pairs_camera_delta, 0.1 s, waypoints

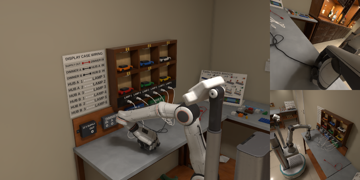R 93 380 1520, 9 86 50, 97 3 -23, 0, tips 25 51 154, 26 80 157, 9 64 89, -14 61 80, -31 59 73. Base. Camera 835, -4 -95 -31

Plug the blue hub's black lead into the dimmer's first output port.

position x=+1 y=+2 z=+0 rotation rx=-0.3 ry=-0.2 rz=+0.2 thumb thumb_x=+1 thumb_y=+10 thumb_z=-4 index index_x=+1 index_y=-9 index_z=-5 middle middle_x=+0 middle_y=-1 middle_z=+0 ring ring_x=-1 ring_y=-1 ring_z=+1 little little_x=+1 little_y=-1 little_z=+0 | base forward=+0 left=+1 turn_left=+0.0
